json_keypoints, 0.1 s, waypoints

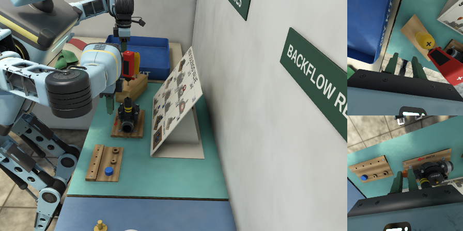R 374 -128 120, 0 0 -100, 0 100 0, 15. L 359 257 183, 0 0 -100, 24 -97 0, 37. Base. Camera 580 -1047 703, 2 84 -54, 100 3 8
{"right": {"points": [373.7, -127.6, 240.3, 373.8, -145.3, 120.4, 373.7, -110.5, 120.3]}, "left": {"points": [359.2, 257.3, 302.9, 365.7, 229.9, 182.8, 351.8, 285.1, 183.0]}, "base": [0.0, 0.0, 0.000]}

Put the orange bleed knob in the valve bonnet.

{"right": {"points": [387.0, -57.8, 260.2, 395.3, -69.5, 140.2, 379.4, -45.8, 140.2]}, "left": {"points": [357.6, 257.0, 303.5, 364.9, 229.5, 183.5, 350.8, 284.6, 183.5]}, "base": [-0.1, -0.2, 0.000]}
